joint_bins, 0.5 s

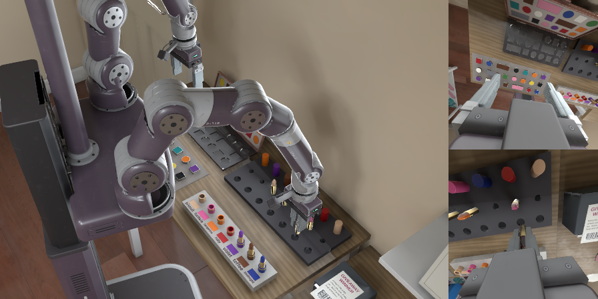R joints 6 27 60 65 0 28 -22, 448 -227 87, 0 0 -100, 28 -96 0, 13. L joints 20 5 18 134 0 23 0, 294 275 254, 0 0 -100, 35 -94 0, 94. Torso joints 798. Base. Camera -28 -1000 1260, 23 67 -71, 94 -33 -1

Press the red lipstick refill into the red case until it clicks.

100 59 168 206 128 79 158 0 128 128 128 128 128 128 128 255 128 128 128 128
